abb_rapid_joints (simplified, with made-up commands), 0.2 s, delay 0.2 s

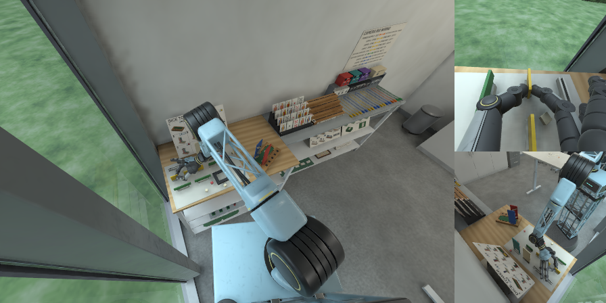R joints -29 79 -10 86 -84 -62 105, 629 468 50, -17 80 -58, 97 25 6, 1, tips 0 -15 176, 30 114 166, 0 9 178, -30 114 166. Torso joints 764. Camera 14 197 1087, 60 -6 -80, -10 -100 0
MoveAbsJ [-29.4,79.0,-10.2,86.0,-83.6,-61.8,105.2], v10, fine, tool0;
g_MoveTo 0.7;
Set_thumb [0.0,-14.9,175.6];
Set_index [30.3,113.7,165.7];
Set_middle [0.0,9.2,178.0];
Set_ring [-30.3,113.7,165.7];
Set_torso [763.6];

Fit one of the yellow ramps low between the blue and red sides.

MoveAbsJ [-29.6,76.6,-10.4,88.0,-84.1,-62.0,105.7], v100, fine, tool0;
g_MoveTo 0.0;
Set_thumb [0.0,-10.2,174.0];
Set_index [30.3,106.3,170.0];
Set_middle [0.0,2.7,175.3];
Set_ring [-30.3,106.3,170.0];
